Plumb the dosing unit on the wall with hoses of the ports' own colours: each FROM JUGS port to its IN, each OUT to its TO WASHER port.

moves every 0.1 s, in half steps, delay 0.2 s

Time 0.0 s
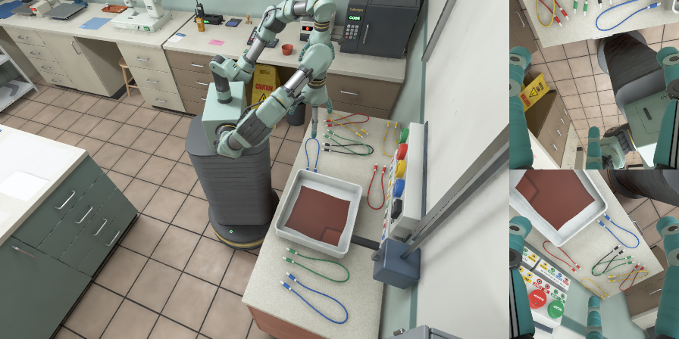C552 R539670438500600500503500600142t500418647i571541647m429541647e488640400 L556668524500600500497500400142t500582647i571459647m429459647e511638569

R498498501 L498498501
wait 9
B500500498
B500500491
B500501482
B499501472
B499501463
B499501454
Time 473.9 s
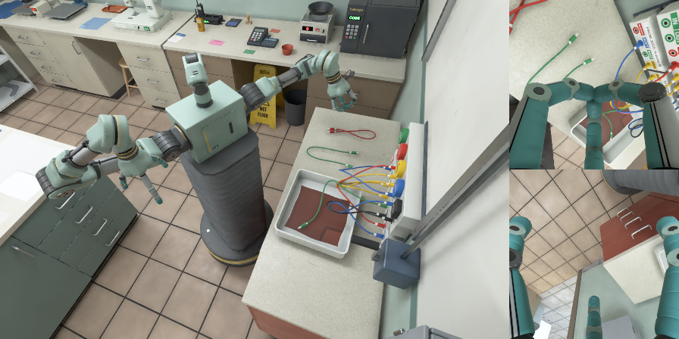C552 R401672375500600500600500507142t500418647i571541647m429541647e342650367 L586704487543588481580453463000t500508632i507496634m493496634e553692555

L522634461495512494500t500503499e477538520
L526650453496514493500e483516516
L528654448494514492500e490492512
L530656446495514490500e507466496
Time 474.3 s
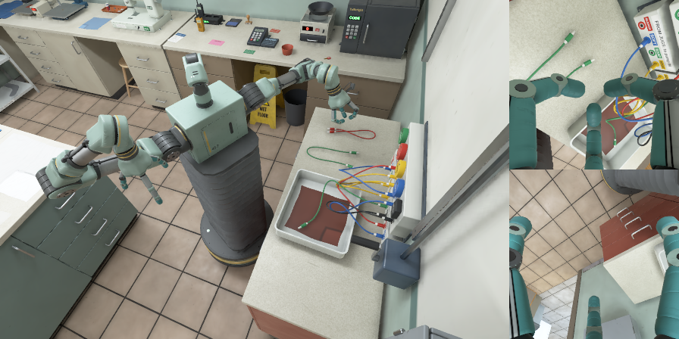C552 R401672375500600500600500507142t500418647i571541647m429541647e342650367 L589719482544587478578451461025t500521633i518490633m482490632e550698557

L531656444495514490500e525452478
L527652450495514490500e537456461
L522644454494514492500
L514626467495512494500
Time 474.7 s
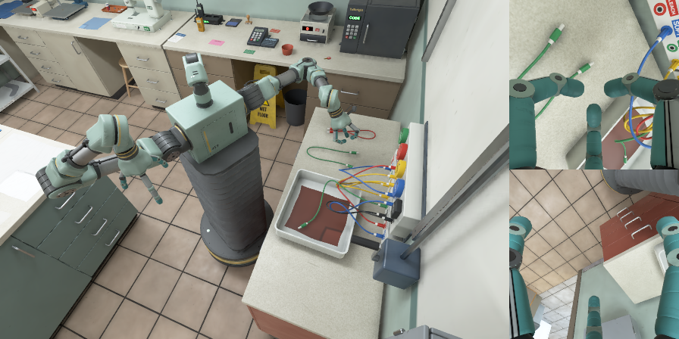C552 R401672375500600500600500507142t500418647i571541647m429541647e342650367 L594744474546585473573447457026t500521632i518490633m482489632e550695558

L509602478
L503572488497506497500e526498462
L502546494e514504475
L498524499e506506487
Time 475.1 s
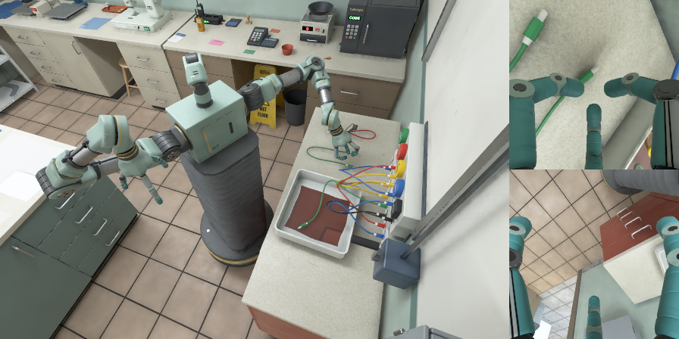C552 R401672375500600500600500507142t500418647i571541647m429541647e342650367 L597764468547583469568444454026t500521632i518490633m482489632e557690550

Le502504492
hold
hold
hold
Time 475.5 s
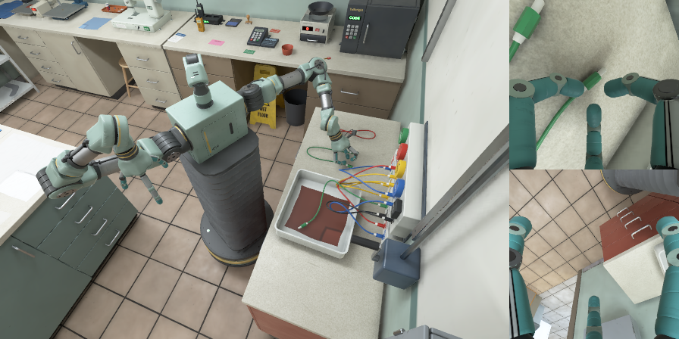C552 R401672375500600500600500507142t500418647i571541647m429541647e342650367 L598772466547582467567442453026t500521632i518490633m482489632e558691547

hold
L498500501
L498502501500498500500
L496506499500496500500
L496508499500494500500
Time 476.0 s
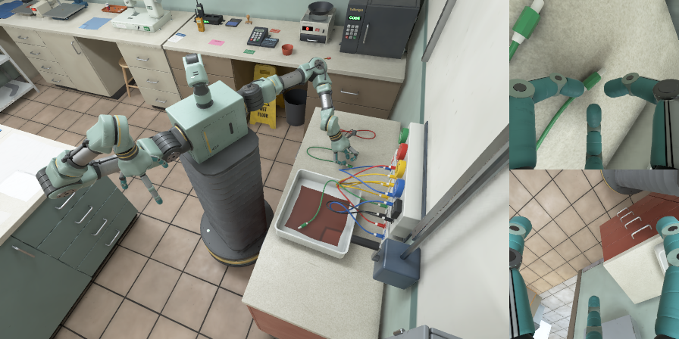C552 R401672375500600500600500507142t500418647i571541647m429541647e342650367 L598772466547582467567442453026t500521632i518490633m482489632e558691547

L496512499500494500500
L496512499500494500500
L496512501
L496512501502496501500e503506488
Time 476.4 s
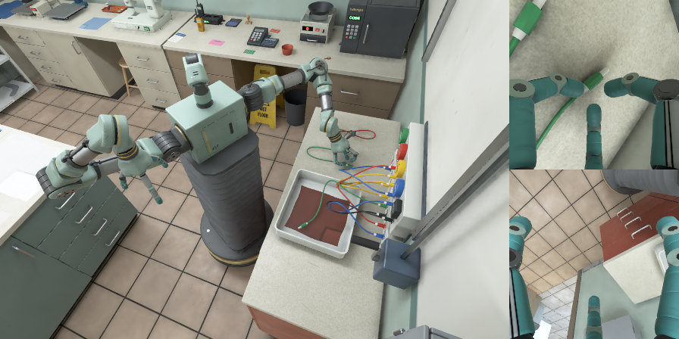C552 R401672375500600500600500507142t500418647i571541647m429541647e342650367 L598774466548582468568443455026t500521632i518490633m482489632e559691546

L496512501e503510488
L498512499500498500500
L498512501500498500500
L499512502
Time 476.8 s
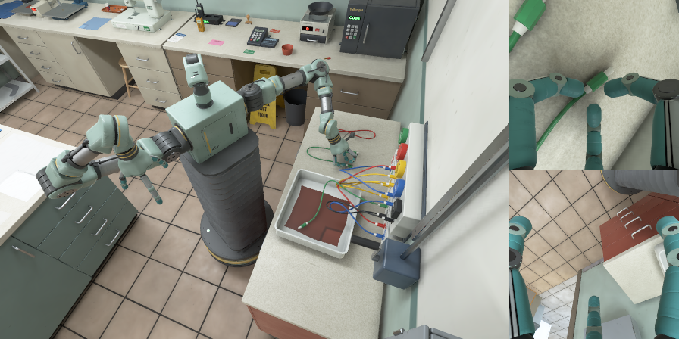C552 R401672375500600500600500507142t500418647i571541647m429541647e342650367 L597776466548582470569443456026t500521632i518490633m482489632e560691544

L498512501
L498512501
L498512501
L499512502
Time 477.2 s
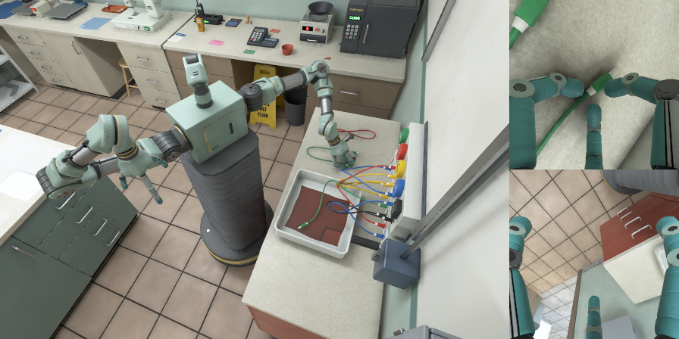C552 R401672375500600500600500507142t500418647i571541647m429541647e342650367 L597778466548582470570443456026t500521632i518490633m482489632e561692543

L499510502
L498496501
Lm500499501
L500496500
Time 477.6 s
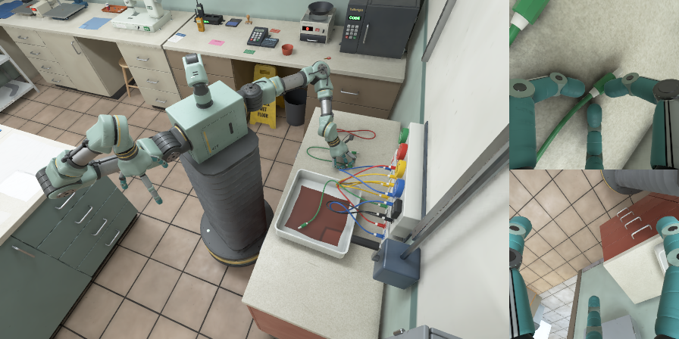C552 R400672375500600500600500507142t500418647i571541647m429541647e342650367 L597780466548582470570443456026t500521632i518491632m482490632e561693542

Lm500499501
Li500499500m500499501
hold
Lt500495500i496502500m504502500
